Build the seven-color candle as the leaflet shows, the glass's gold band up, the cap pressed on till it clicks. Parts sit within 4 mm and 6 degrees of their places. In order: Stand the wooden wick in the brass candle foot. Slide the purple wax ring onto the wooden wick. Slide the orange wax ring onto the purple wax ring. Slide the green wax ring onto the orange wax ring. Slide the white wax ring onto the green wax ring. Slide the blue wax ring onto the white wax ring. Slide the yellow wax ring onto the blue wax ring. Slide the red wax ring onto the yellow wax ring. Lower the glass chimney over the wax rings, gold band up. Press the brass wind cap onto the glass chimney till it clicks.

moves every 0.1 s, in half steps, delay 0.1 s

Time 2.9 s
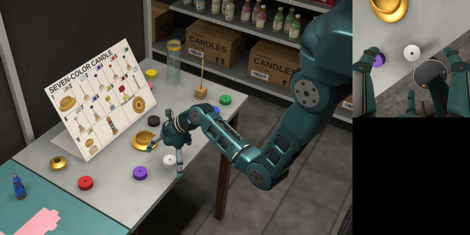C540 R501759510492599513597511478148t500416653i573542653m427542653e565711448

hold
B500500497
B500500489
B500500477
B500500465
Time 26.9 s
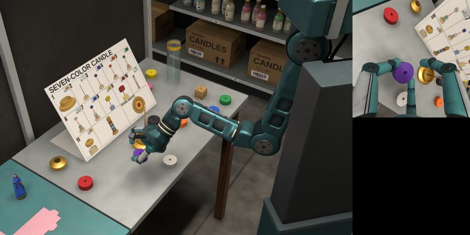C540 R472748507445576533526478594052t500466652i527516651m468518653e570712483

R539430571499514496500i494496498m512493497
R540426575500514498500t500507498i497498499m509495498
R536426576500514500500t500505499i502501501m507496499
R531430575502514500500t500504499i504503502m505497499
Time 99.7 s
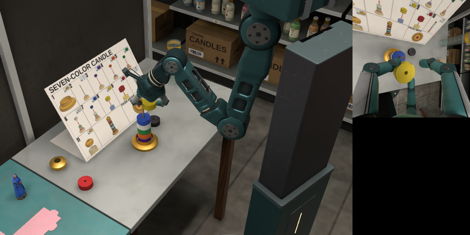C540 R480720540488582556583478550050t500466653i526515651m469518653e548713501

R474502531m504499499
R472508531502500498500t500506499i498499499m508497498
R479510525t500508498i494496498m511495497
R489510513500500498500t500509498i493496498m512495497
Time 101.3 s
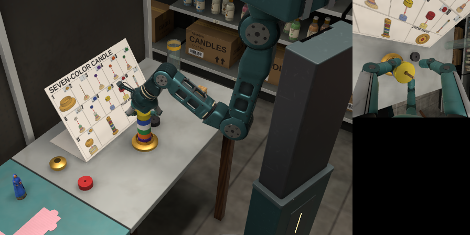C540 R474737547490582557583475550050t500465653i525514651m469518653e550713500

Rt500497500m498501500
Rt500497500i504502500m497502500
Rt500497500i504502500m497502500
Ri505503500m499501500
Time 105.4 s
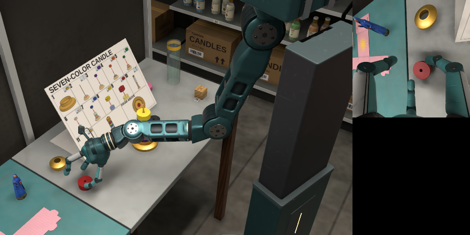C540 R424762489444582489577557529071t500456653i538522653m462522653e535710498

R500512500
R500518500
R500520500
R500520500
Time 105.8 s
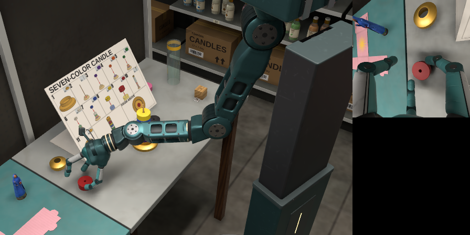C540 R424764489444582488577557528071t500457653i538522653m462522653e534710498

R500518502
R500516502
R500512500t500503500i497499500m503498500
Rt500505500i496497500m505497500
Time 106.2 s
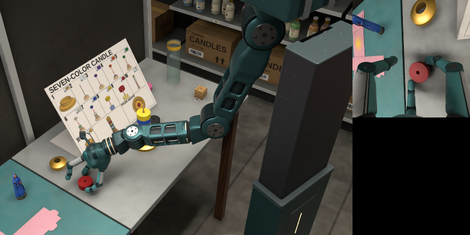C540 R424768490444582488577557528071t500457653i538522653m462522653e533710498

R500504498t500505500
R500504500t500506500i495497500m505497500
Rt500505500i495497500m505497500
Rt500502499i498499499m502499499
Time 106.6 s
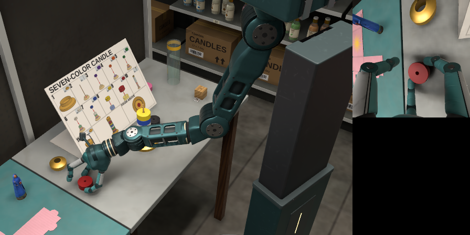C540 R424769489444582488577557528060t500462653i534520653m467519653e533710498

R500502500t500507498i491495497m509495497
Rt500513496i483490494m518490494
Rt500517494i476486490m524486490
Rt500511496i479488492m522488491
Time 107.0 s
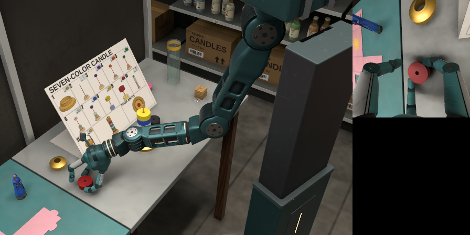C540 R424769489444582488577557528050t500471651i531518652m470518652e532710498

Rt500489504i499499501m500500501
hold
R500498500i498499501
R500492500i496498500m502499500
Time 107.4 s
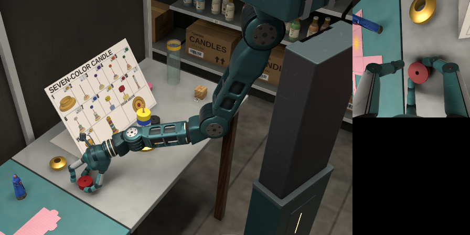C540 R424769489444582488577557528052t500470652i532518653m469518653e532710498

R500484500
R500466500i496497499m503498499
R502450500m504498499
R500440500i495497499
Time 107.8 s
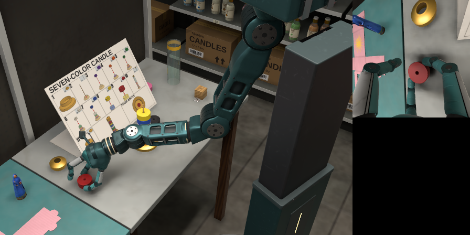C540 R424766489444582488577557529055t500466653i531518653m468518653e534710498

R500442500m505497499
R500452500i495497498m505497498
R500464500i495497498m506497498
R500478500i494497498
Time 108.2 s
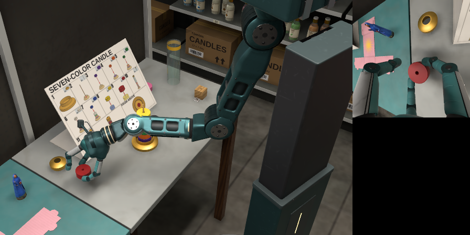C540 R424754489444582488577557528054t500466653i531518653m468518653e536711498

R500492500m506496498
hold
Ri494496498m507496498
R502498502
R513492511498502502500i493496498m507496498
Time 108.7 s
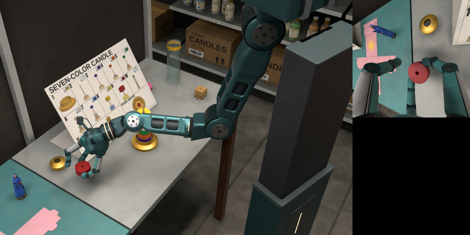C540 R424751489444582488577557528054t500466653i531518653m469518653e536711498

R528484522m508496498
R548472538498504502500
R563462551498506502500i492496498m508495498
R574454557498508500500
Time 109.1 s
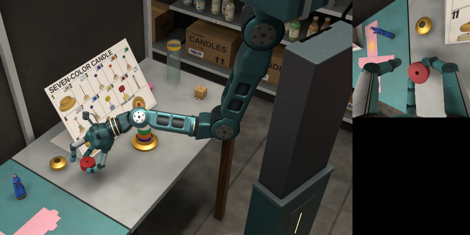C540 R430748494442581488577559527054t500466653i531518653m469518653e543712499

R577450558498508500500m509495498
R579450558498510500500
R578450556498510502500i491495498
R578450554500510500500i491495497m509495497
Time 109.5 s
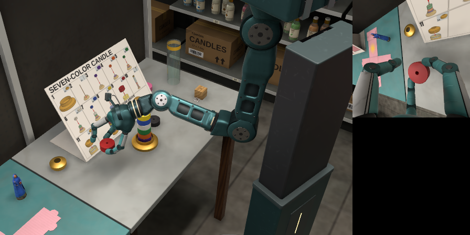C540 R446738506441580491577560521054t500466653i531518653m469518653e556713498

R578450554500512500500m510494497
R580448556500514498500
R578448556502514498500i491495497
R575454559503514497500
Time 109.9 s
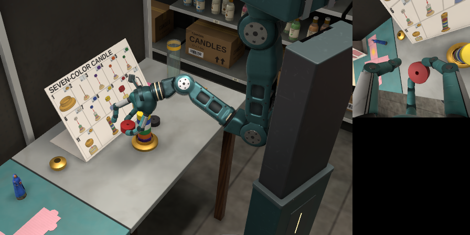C540 R460728516439579495578561515053t500466653i531518652m469518653e566713492

R568462563503516495500i490494497
R552476566501514496500m511494497
R533490564501512496500
R516502552502510498500
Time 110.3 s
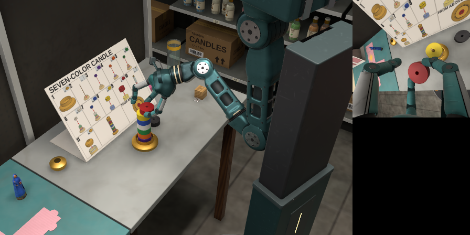C540 R477719530441581503581559506053t500466653i531518652m469518653e566712488

R504506536502506498500
R500504518i489494497m512493496
hold
hold
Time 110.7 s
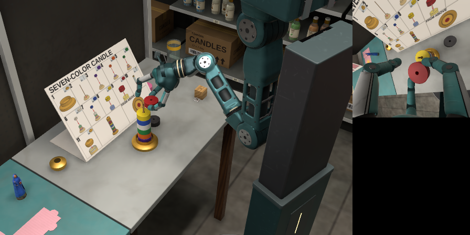C540 R479719539442581506582558503053t500466653i531518652m469518653e563713490

hold
Ri488493497
Rm512493496
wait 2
R486500509m513493496
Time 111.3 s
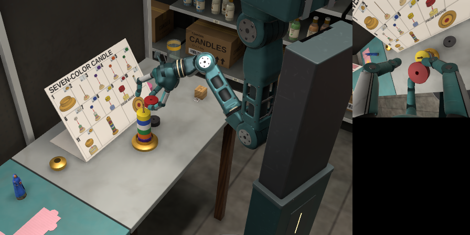C540 R479719539442581506582558503053t500466653i531518653m470518653e563713490

R471502519
R464506523i487493497
R468510520500500498500i487493496
R478510513m513492496
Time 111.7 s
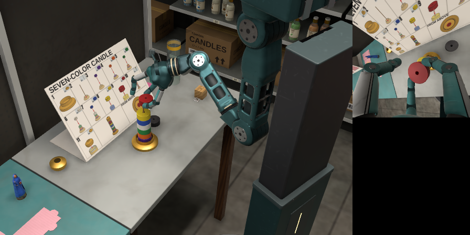C540 R473720542443582506582557503053t500466653i531518653m470518653e560713494

R491508506i487492496
R500508502
R502510500m514492496
R500512500
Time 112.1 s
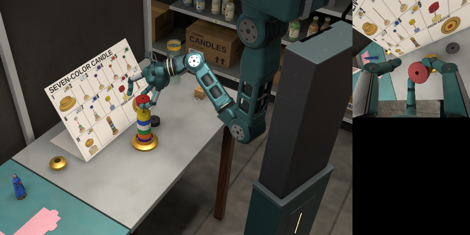C540 R471722544443582506582557503053t500466653i530518653m470518653e558713496

R500516500i486492495
R500526500m514492495
R500536500
R500534500m515492495
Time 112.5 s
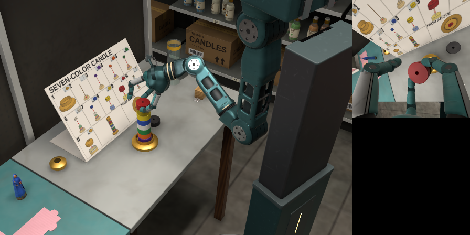C540 R471727544443582506582557503053t500466653i530517653m470518653e559713495

R500526500t500497499i488493495m513493495
R500514500t500492500i494496496m507496496
Rt500492500i495497497m505497497
Ri496498497m504498497
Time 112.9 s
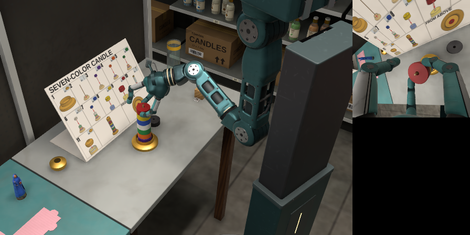C540 R471731544443582506582557503057t500461652i531518652m469518652e561713494

Ri497498498m503498498
Rt500499500i498499499m502499499
Ri499500499m501499499
Ri501500500m501500500
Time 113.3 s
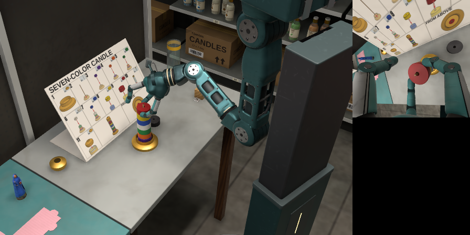C540 R471731544443582506582557503060t500458652i531518651m468518651e561713494

Ri501501500m499500500
Ri502501501m499501501
Ri502501501m498501501
Ri503502501m497502501
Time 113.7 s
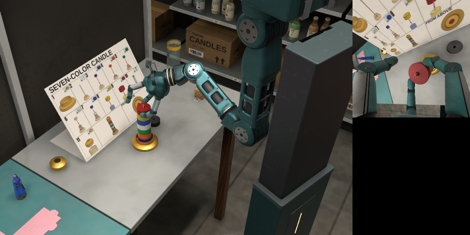C540 R471731544443582506582557503063t500457652i533519651m467519651e561713494

Ri503502501m497502501
R500498500t500498500i504502501m496503501
R500484500t500495500i506503501m494503501
R500464500m495503500
R500446500i503502500
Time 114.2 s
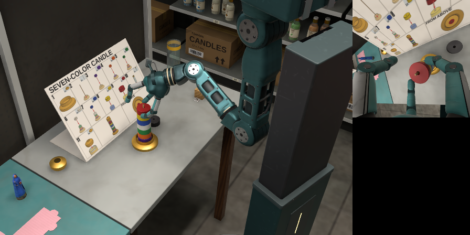C540 R471730544443582506582557503071t500456652i538522653m462522653e560713494

R500436502500502500500
R501442514500504498500
R505458530499506496500
R509476557498512490500
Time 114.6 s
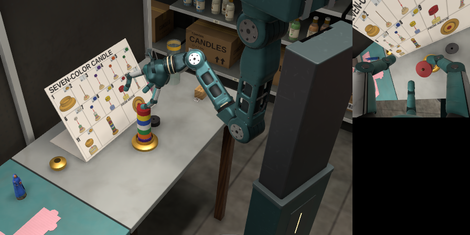C540 R471718545443582507582557502078t500453652i541524653m459524653e557713498

R513488583497518486500
R516494599496520484500
R520498604496522484500
R522500606496524484500
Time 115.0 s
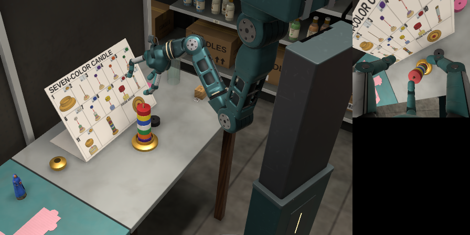C540 R474715560451587511586549492078t500453652i541524653m459524652e549712509

R524500603495524485500
R523500601494524483500
R524500603494524483500
R525500603494524483500
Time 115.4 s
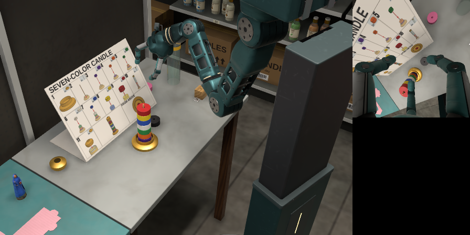C540 R480715583464592514589539474078t500453652i541524653m459524652e542708524

R527500602493526485500
R529500602493526485500
R531498602493526485500
R533498601490524484500
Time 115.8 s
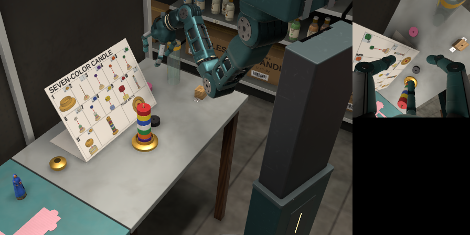C540 R486716604477596513586526456078t500453652i541524653m459524652e538700539

R533498601491526486500
R533498599491526486500
R534498597491526486500
R532500587491524488500
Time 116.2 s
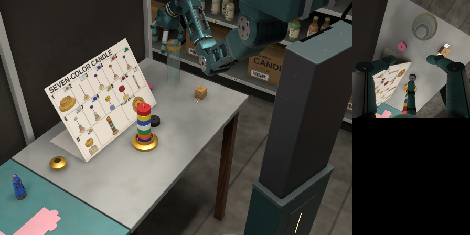C540 R493715626490599508579513439078t500453652i541524653m459524652e535688554

R529504575491520490500
R521508557494516493500
R515510540497512495500
R507516523
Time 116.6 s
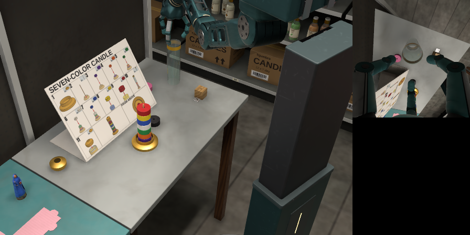C540 R500716641499600501569502428078t500453652i541524653m459524652e534672567

R503516512500504498500
R501512504500502500500
hold
hold
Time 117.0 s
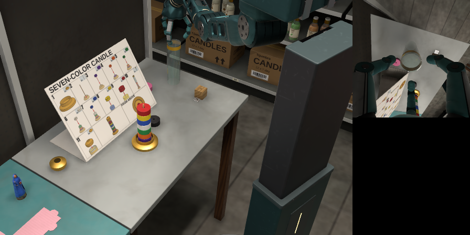C540 R501719645500600500566499425078t500453652i541524653m459524652e533668569

hold
hold
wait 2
R498514500t500501500i499499500m501499500
R498528500t500509499i489494498m510494498
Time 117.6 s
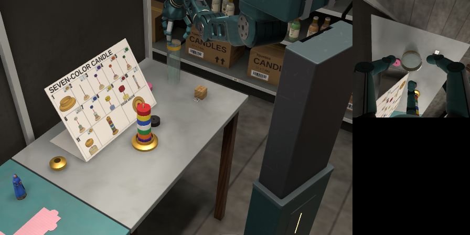C540 R501719645500600500566500425078t500453652i541524653m459524652e534668569

R500538500t500502500i498499500m502499500
R500540500t500507499i492495499m508495499
R500536500t500499501i502501501m498501501
R500526500t500499500
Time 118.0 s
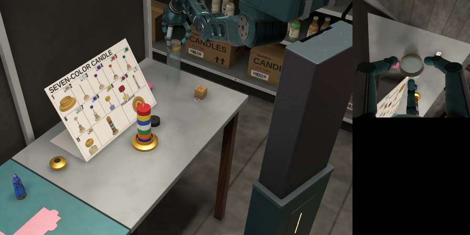C540 R501726645500600500566500425067t500458652i536521652m464521652e534668569

hold
R500504500t500499500i502501500
hold
Rt500502500i497498500m503499500
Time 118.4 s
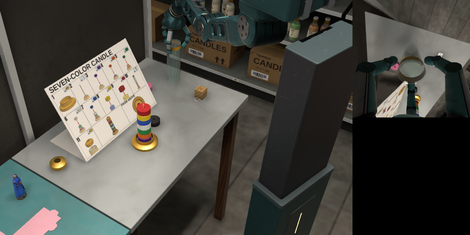C540 R501730645500600500566500425069t500457652i537521653m463521653e534668569

Rt500508500i496497500m504497500
R500500500t500505500
Rt500505500i495497500m504497500
Rt500504500i496497500m505497500
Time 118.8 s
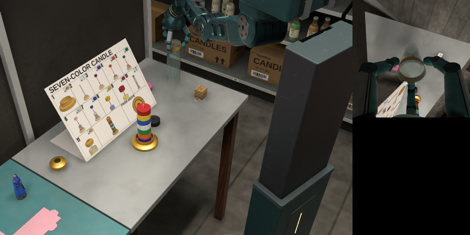C540 R501730645500600500566500425061t500462652i534519653m466520653e534668569

R500500500t500503499i497498499m503498499
Rt500511497i485491495m515491495
Rt500521492i472484487m527484487
Rt500526489i467481482m533481482
R500500500t500524490i469482484m531482484
R500500500t500522491i470483485m529483485
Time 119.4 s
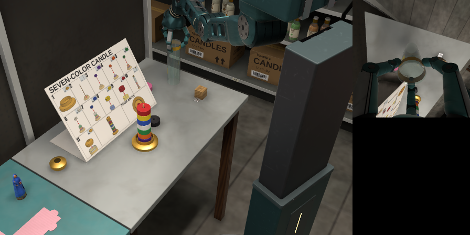C540 R501730645500600500566500425052t500467651i530517652m470517652e534668569

Ri471483486m529484486
Rt500521492
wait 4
R500492500
R500482500i472484486m528484487
